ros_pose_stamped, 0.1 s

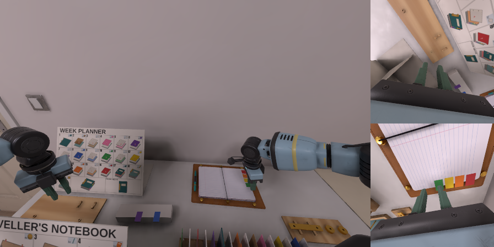R 471 -444 44, -11 -17 -98, 92 -38 -4, 27. L 567 277 175, 0 0 -100, 37 -93 0, 24. Base. Camera 171 -28 596, 83 -27 -49, -31 -95 0
right_pose: {position: {x: 0.4708, y: -0.4442, z: 0.0438}, orientation: {x: 0.826, y: 0.555, z: -0.093, w: 0.039}}
right_gripper: {position: 0.0274}
left_pose: {position: {x: 0.5668, y: 0.2766, z: 0.1746}, orientation: {x: -0.982, y: -0.187, z: 0.000, w: 0.002}}
left_gripper: {position: 0.0240}
base: {forward: 0.0000, left: 0.0000, turn_left: 0.000}

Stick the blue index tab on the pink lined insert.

right_pose: {position: {x: 0.4700, y: -0.4330, z: 0.0453}, orientation: {x: 0.839, y: 0.535, z: -0.090, w: 0.039}}
left_pose: {position: {x: 0.5667, y: 0.2766, z: 0.1744}, orientation: {x: -0.982, y: -0.187, z: 0.000, w: 0.002}}
base: {forward: 0.0000, left: -0.0002, turn_left: -0.001}
